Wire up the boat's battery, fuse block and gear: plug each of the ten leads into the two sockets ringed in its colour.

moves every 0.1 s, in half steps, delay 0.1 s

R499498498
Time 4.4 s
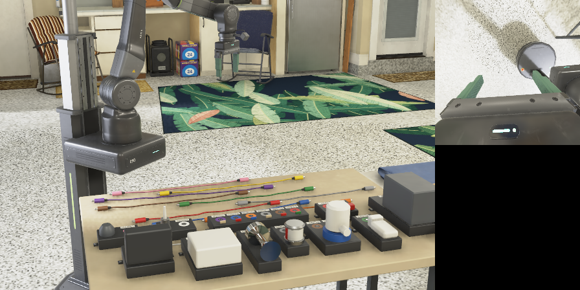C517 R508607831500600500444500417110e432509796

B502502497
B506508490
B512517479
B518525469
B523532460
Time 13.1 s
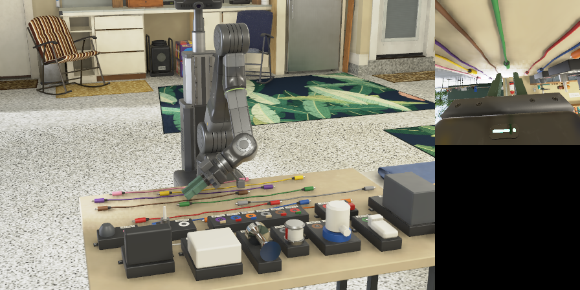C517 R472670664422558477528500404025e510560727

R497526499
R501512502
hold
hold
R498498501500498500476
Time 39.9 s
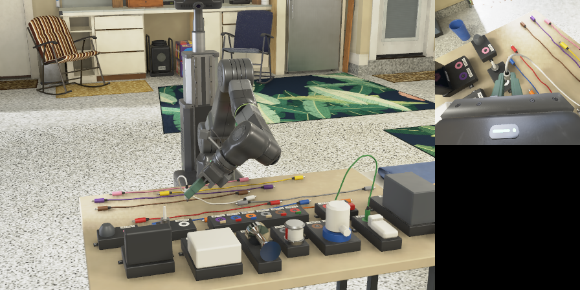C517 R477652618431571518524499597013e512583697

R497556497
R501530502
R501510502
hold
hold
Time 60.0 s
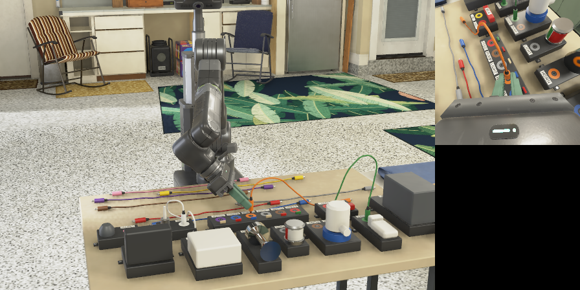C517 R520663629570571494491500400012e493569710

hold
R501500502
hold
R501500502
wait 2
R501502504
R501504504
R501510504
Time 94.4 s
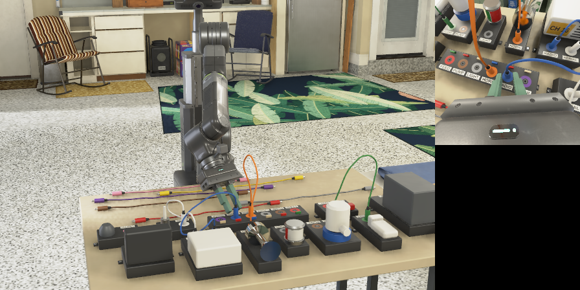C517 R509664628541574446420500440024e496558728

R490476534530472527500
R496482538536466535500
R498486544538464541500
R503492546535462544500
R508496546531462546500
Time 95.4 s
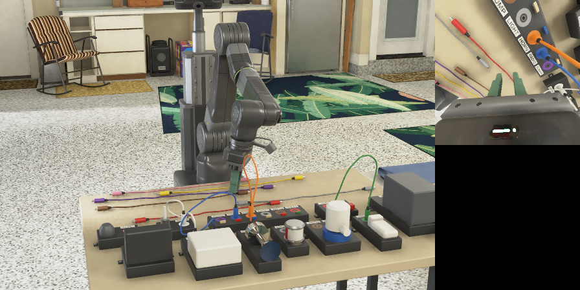C517 R510659650480598505474500403024e510559728

R514508542509462555500
R515510539504462554500
R514512540500462554500
R512514536496464549500
R512516530494468543500
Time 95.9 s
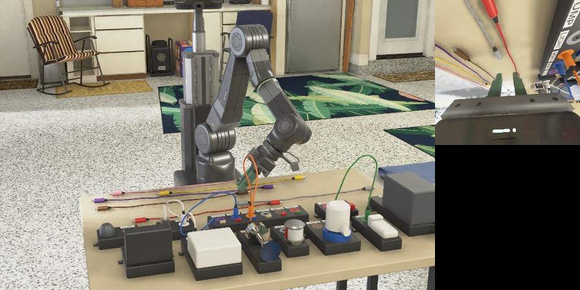C517 R514662661433574493510500401024e524561730

R506524521496476534500
R503530514495486521500
R500522506497494510500
R499508503499498503500
hold
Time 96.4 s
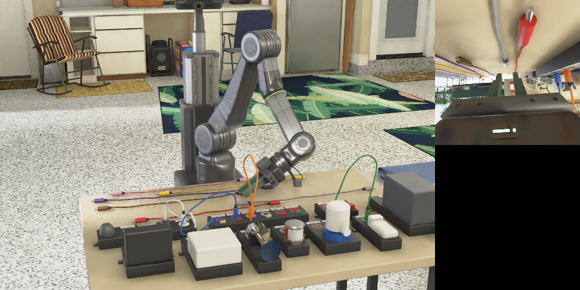C517 R516668665421557479526500404024e534565729

hold
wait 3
R496498501
R494498502
R496498501
hold
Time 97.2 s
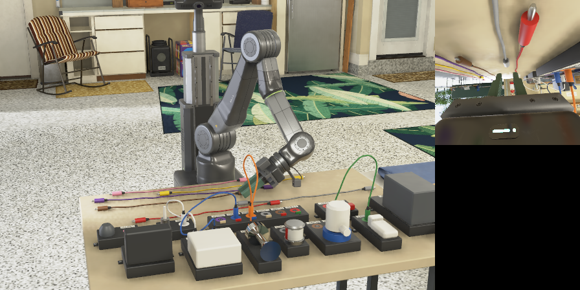C517 R515668665421557479526500404024e533565729

hold
R499516503
R499534503
R498534501
R498524501
R499512503
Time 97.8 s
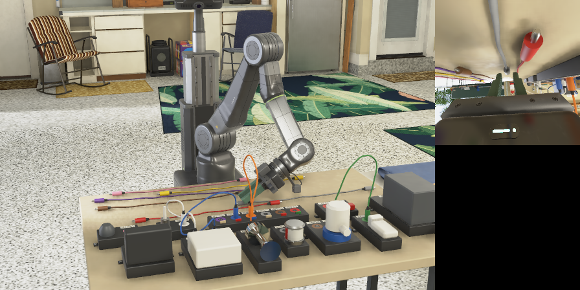C517 R516674665421557479526500404024e536568726

hold
hold
R498498501500500500476
hold
hold
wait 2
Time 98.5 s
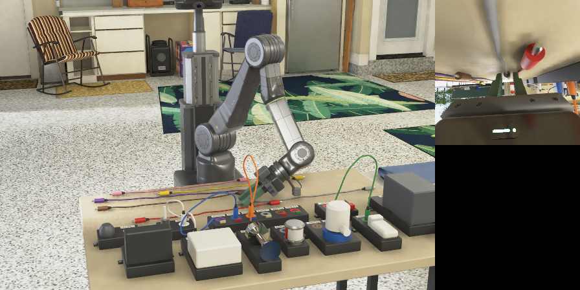C517 R515675665421557479526500403016e536569725

hold
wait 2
R499472498501502497500
R502446493502506493500
R507446484504518477500
R512458476507530463500
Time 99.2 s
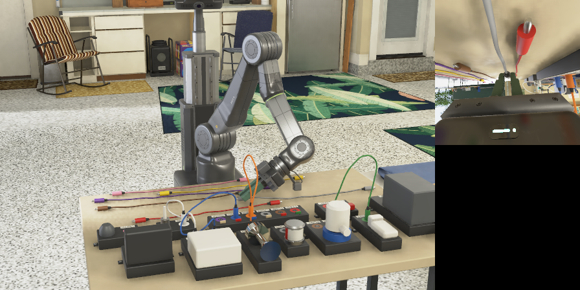C517 R516668664423561482522500403013e531565729

R514466471505538453500
R515470468501540448500
R515472466496540448500
R515472466494542446500
R517474467489542446500
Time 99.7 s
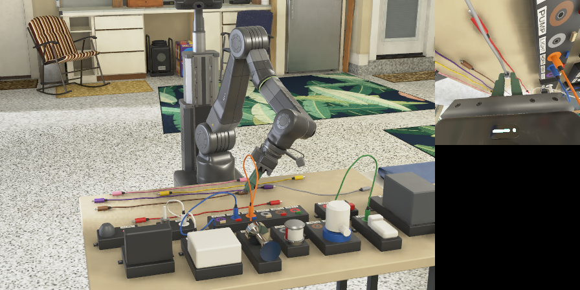C517 R520660656452588504490500401013e522562728

R518476465484540448500
R518476463480540450500
R518478463478542451500
R518478463473542453500
R519480460470542456500
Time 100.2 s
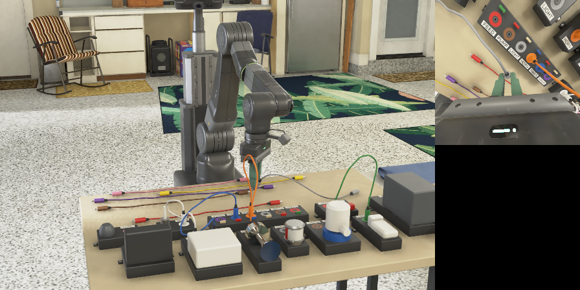C517 R525654645502600499452500412013e511558730

R519486460466542458500
R519496460463540461500
R516516466464534469500
R512538471471528477500
R507554484484516487500
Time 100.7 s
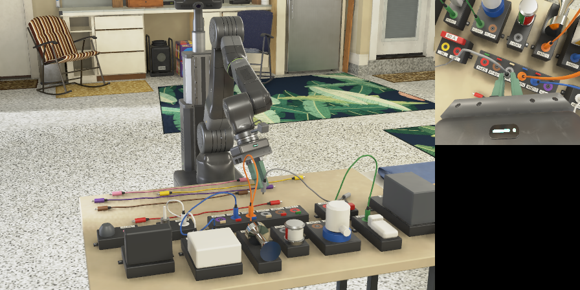C517 R530653634531587462423500437013e506555737

R503554497
R501534504498500501500
hold
hold
hold
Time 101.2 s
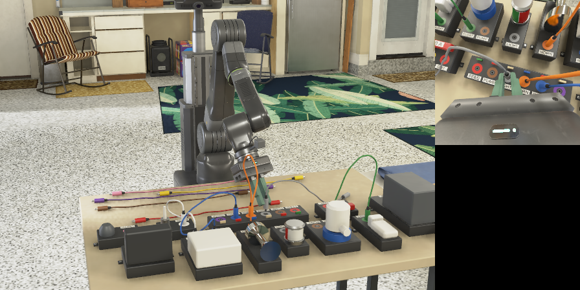C517 R531663632533582453418500443013e507557733

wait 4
R501498502
hold
hold
hold
R501504502
R500510500
R500514500
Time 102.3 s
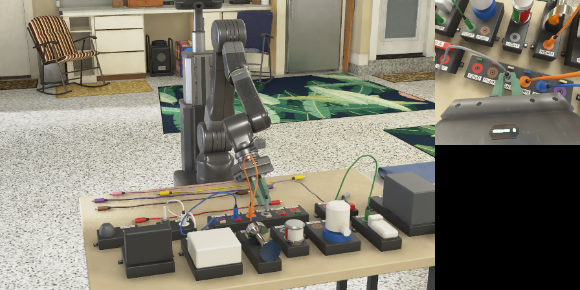C517 R532664632533582454418500442013e508557732

R499516503
R499516503
R499522503
R501526502
R501526502
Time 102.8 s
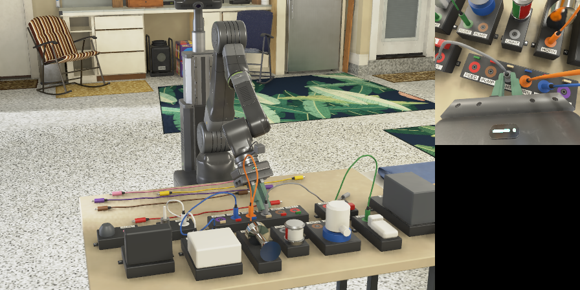C517 R531668632533582453418500443013e508558730

R501524502
hold
hold
R501510502
R501500502505500502511
R501498502
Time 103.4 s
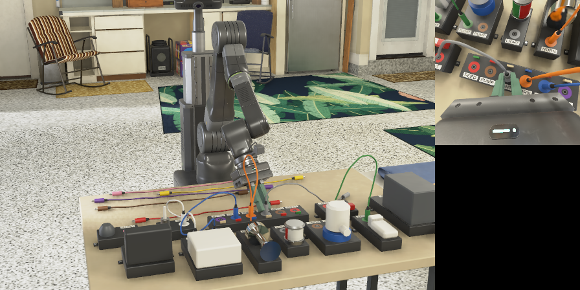C517 R531668632533581452418500443013e508558730

hold
hold
hold
hold
R499496503
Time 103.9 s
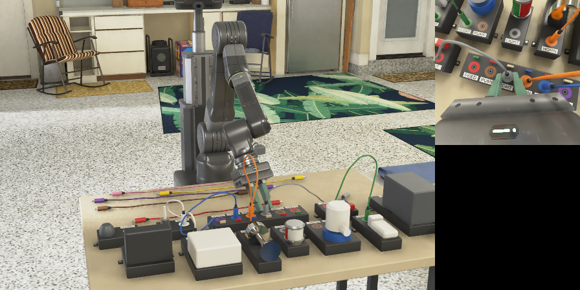C517 R531668632533582454418500443024e508558730

hold
hold
hold
R493478514503504503500
R488458529509510505500
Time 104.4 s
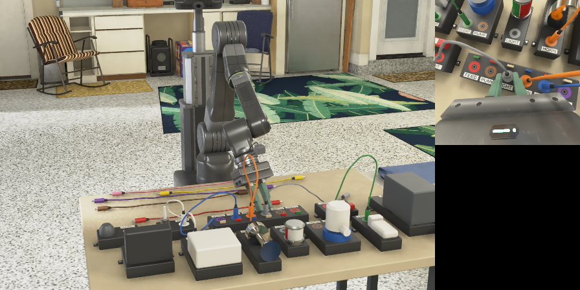C517 R531667632532583454418500443024e508558730

R509454544519520510500
R536466552529530514500
R558480554535538518500
R569490554539544517500
R576498551542544514500
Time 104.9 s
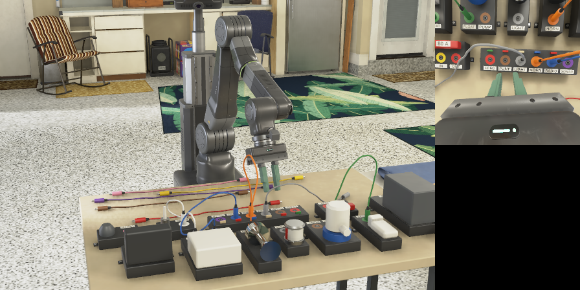C517 R541658647508596473405500470024e514555739

R580502550544544508500
R582506549546544503500
R582506549547544499500
R584508549546544497500
R584508549545544493500
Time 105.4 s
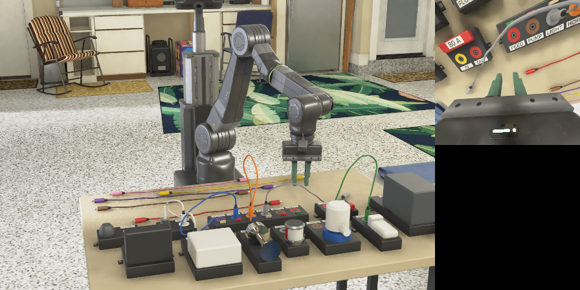C517 R561659658500600510400500508024e525561731

R586510548544542487500
R583510547545542482500
R582512545544544480500
R582512545541544477500
R578512540535542475500
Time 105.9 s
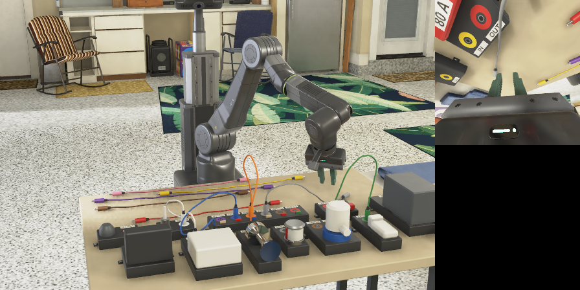C517 R584662671522587544411499546024e534570722

R568514535532536477500
R549524526522528480500
R529532514514518486500
R513520506505510491500
R503506501
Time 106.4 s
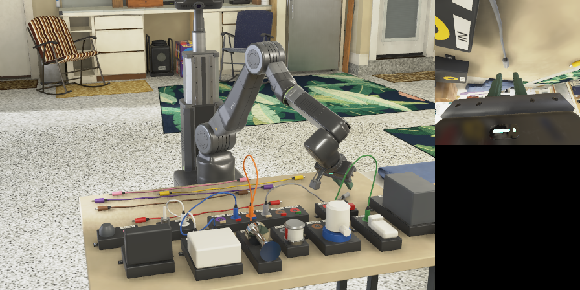C517 R598668679547571553426499567024e536573718

hold
hold
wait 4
R498500501
hold
hold
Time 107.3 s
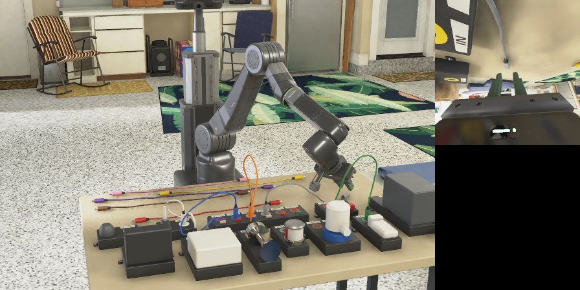C517 R598669678548571552426500568024e536574717

hold
R496514501
R496530501
R498532501
R498522501
R498510501
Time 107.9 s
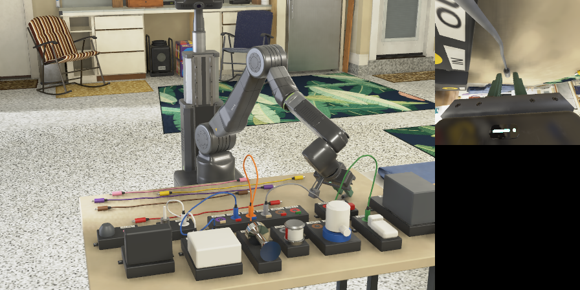C517 R598675678548571552426500568024e537576715

hold
hold
R498498501500500500476
hold
hold
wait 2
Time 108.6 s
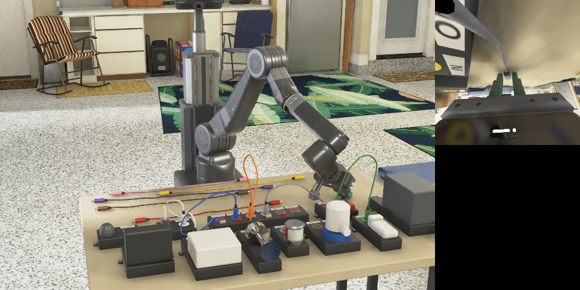C517 R598675678548571552426500568013e537576715

hold
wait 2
R493474494
R485450484495500504500
R465450460482500516500
R446462433472500526500
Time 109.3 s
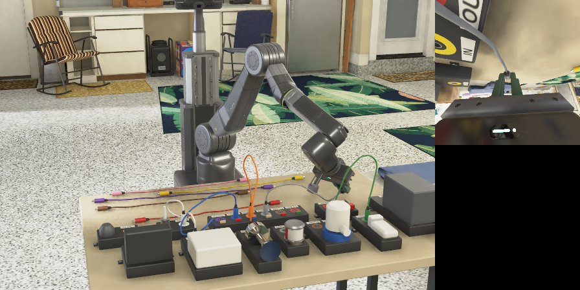C517 R596669675546574550426500568013e536574716

R435472416464502534500
R430478411458502540500
R430482410456502541500
R429484408454502542500
R427486408455502544500
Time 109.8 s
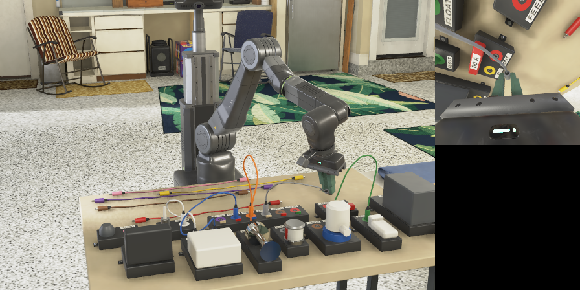C517 R578662652517597518427500569013e533570720

R427488408457500543500
R429490408456500541500
R428488406454502542500
R427490408455502544500
R428494410457500543500
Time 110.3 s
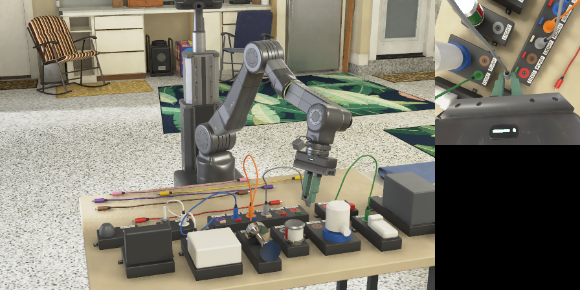C517 R558659626478595478429500570013e535572719

R434496414460500540500
R439500423465500536500
R454516445474500526500
R472528466484500515500
R486520486492500507500
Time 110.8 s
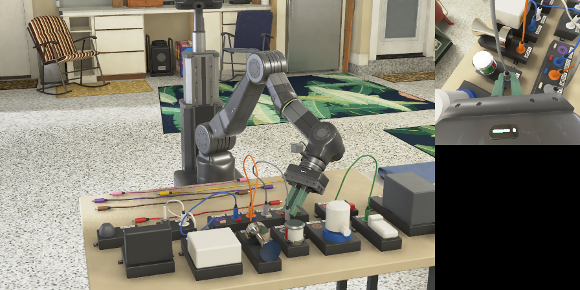C517 R544661606452573452429500571013e537579711

R495506498
hold
hold
hold
hold
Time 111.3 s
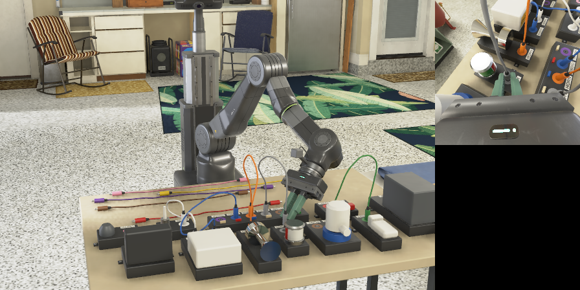C517 R543663605450571450429500571013e537581709

hold
R498502501
R497506499
R498512501
R498512501
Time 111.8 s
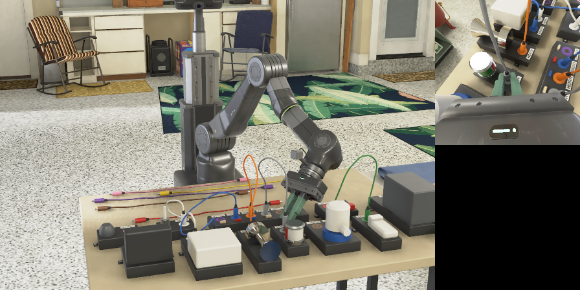C517 R542664605450571450429500571013e538582708

R499508503
hold
hold
hold
hold
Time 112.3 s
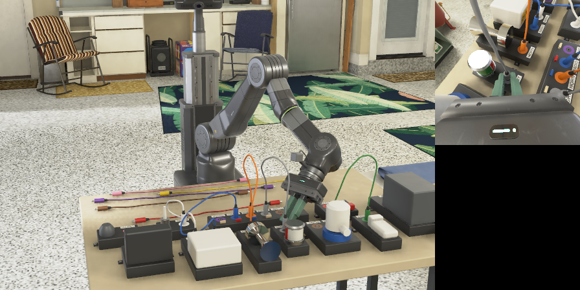C517 R542665605450571450429500571013e538582708

hold
R498510501
R498520501
R498526501
R498528501
R498524501
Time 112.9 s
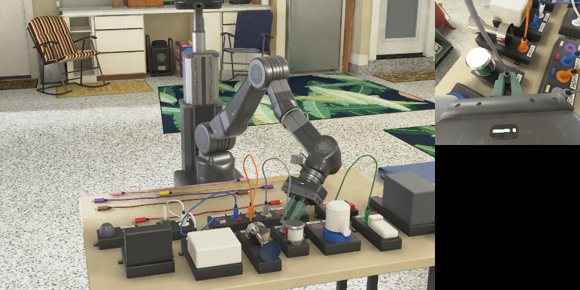C517 R542667605449570449429500571013e538583707

hold
hold
hold
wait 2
R498510501
R498498501505500496511
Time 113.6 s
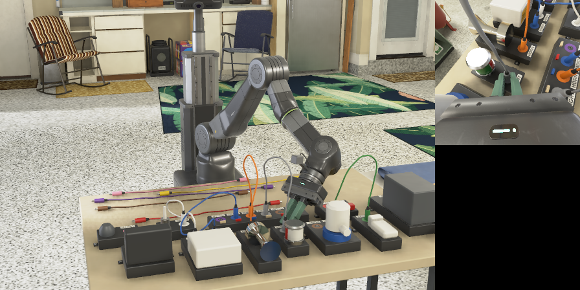C517 R542667605449570449429500571013e538583707

R498496501503500497500
hold
R498496501
hold
hold
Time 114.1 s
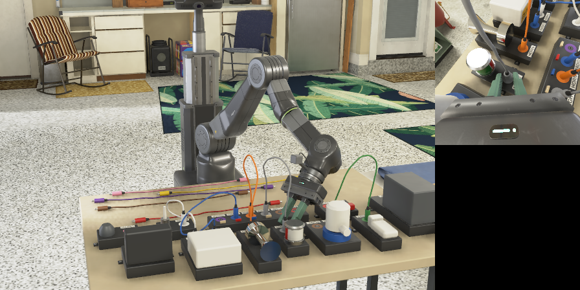C517 R542667605450571450429500571024e538583707

hold
hold
R513480516503502497500
R524462534508504493500
R523460558518508480500
R516472578529514469500
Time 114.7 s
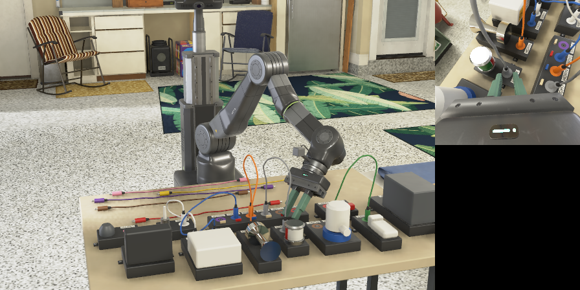C517 R546662610453575455431500572024e538580710

R507480594532518461500
R500490603534518456500
R493496606535520454500
R491500607535520452500
R491504607532520451500
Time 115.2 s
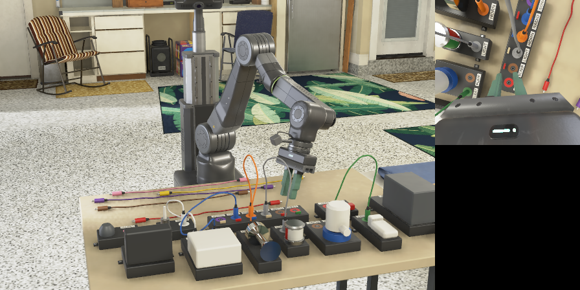C517 R547658636482598487444501583024e529567722

R489504608530520450500
R486504607530520450500
R486506607527518448500
R488508606524518447500
R486508607524520445500
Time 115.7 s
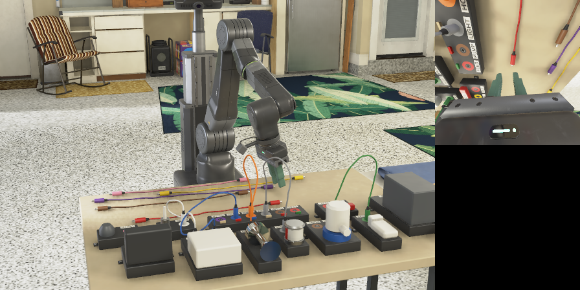C517 R544660665529595512460501592024e513557735

R486510605522520446500
R487510602518518448500
R488512595515518451500
R490516584513516456500
R491526559508510467500
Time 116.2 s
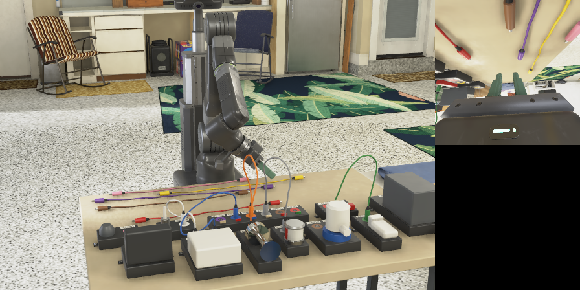C517 R541663692572567517477501597024e501552743

R494532535505506481500
R498522516503502492500
R498508507501500497500
hold
hold
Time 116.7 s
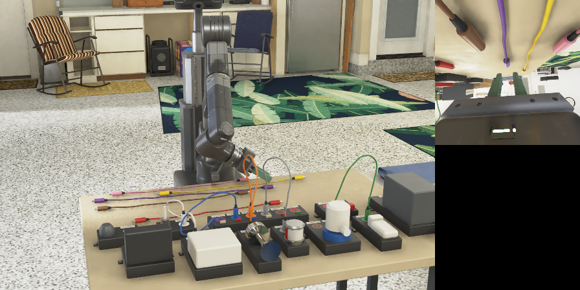C517 R540668698581556516481500598024e498554738

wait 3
R501500502
hold
R501500502
hold
hold
R501518502
R501534504499500503500
R501534502
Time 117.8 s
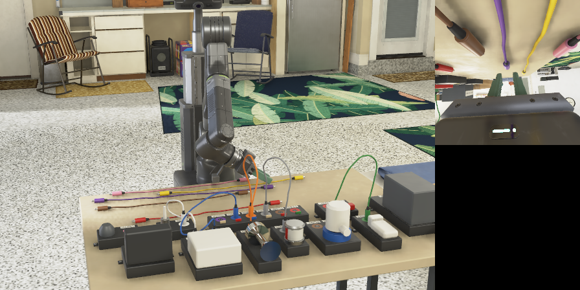C517 R540671698581557516481500598024e498555736

R501524502
hold
R499502503
R499500503500500500476
hold
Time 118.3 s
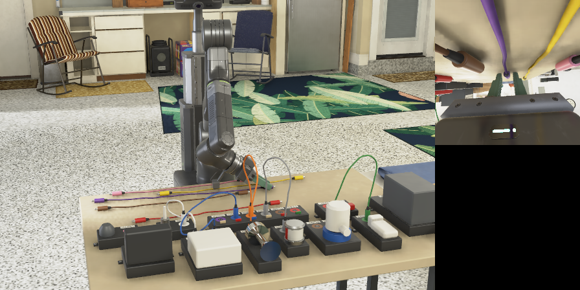C517 R540675699580557516481500598024e498557731

hold
hold
hold
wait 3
R498472494499498503500
R492448484498494507500
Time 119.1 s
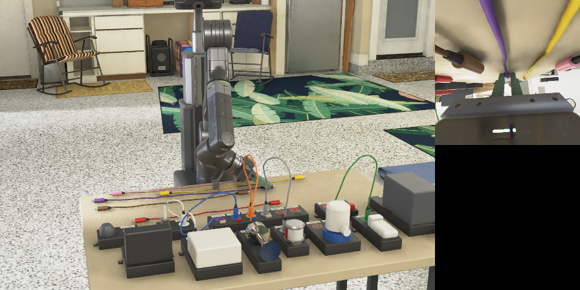C517 R540675699580557516481500598013e498557731

R479444468495482519500
R465454449491468532500
R460462438486460540500
R459466435481456544500
R456468433475454544500
